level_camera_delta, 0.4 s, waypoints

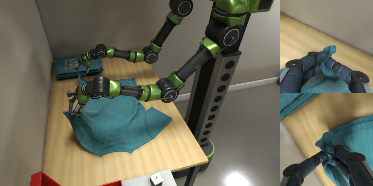R -411 795 1148, -43 89 -18, 90 43 -6, 0, tips 0 -5 144, 12 5 147, -12 4 145. L -332 697 686, -58 78 -23, -54 -15 83, 0, tips 0 5 144, 12 -6 146, -12 -7 145. Base. Camera 1716, 1 64 77, 100 -1 0

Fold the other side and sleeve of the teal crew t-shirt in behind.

R511507503499500502500t500530480i500473483m500476486 L530522509497500505500t500471479i500527485m500521489 B500500500
